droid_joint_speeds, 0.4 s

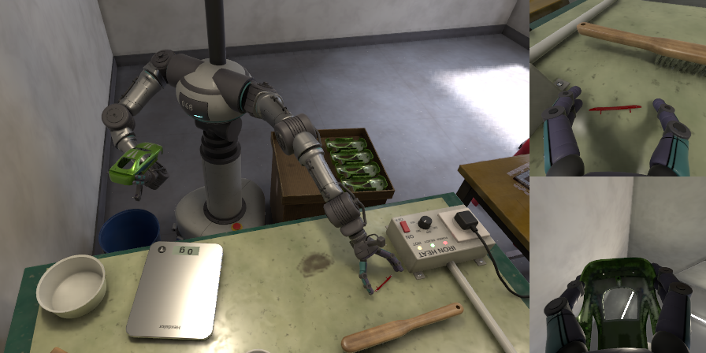R joints 68 11 72 83 111 -89 34, 424 15 813, 70 18 69, -25 97 0, 64, tips 0 -38 96, 8 37 97, -8 38 97. L joints 117 48 -33 40 -25 -15 127, 327 689 786, 28 79 -54, 92 -39 -9, 75, tips 0 44 96, 8 -43 97, -8 -42 97. Torso joints 104. Camera 819 663 1491, -62 -35 -70, -52 85 3

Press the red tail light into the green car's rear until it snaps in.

[0.00, 0.00, 0.00, 0.00, 0.00, 0.00, 0.00, 0.41, 0.000, 0.000, 0.000, 0.000, 0.000, 0.000, 0.000, 0.000, 0.000, -0.14, -0.03, -0.04, 0.00, 0.05, 0.03, 0.13, 0.10, 0.000, 0.000, 0.000, 0.000, 0.000, 0.000, 0.000, 0.000, 0.000, 0.000]
